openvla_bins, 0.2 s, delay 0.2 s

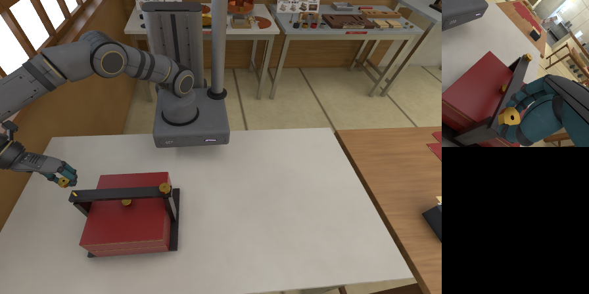R -402 86 565, -4 64 77, 100 6 0, 22, tips 12 21 104, 20 55 105, 5 56 106. Base. Camera 754, 4 -64 -77

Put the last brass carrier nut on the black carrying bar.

128 128 128 128 128 128 22 128 128 128 128 128 128 128 128 128 128 128 128
